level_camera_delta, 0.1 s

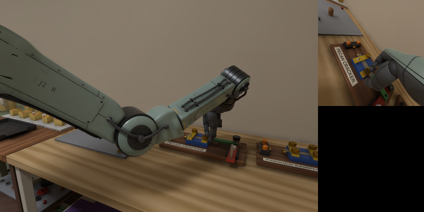R 200 293 698, 0 100 0, -5 0 100, 15, tips 20 33 149, 20 82 151, 8 52 89, -13 48 80. Base. Camera 362, 0 24 97, 100 0 0

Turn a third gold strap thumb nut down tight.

R492499519500500500499t499499500i500497499m500500500r500500500 B500500500
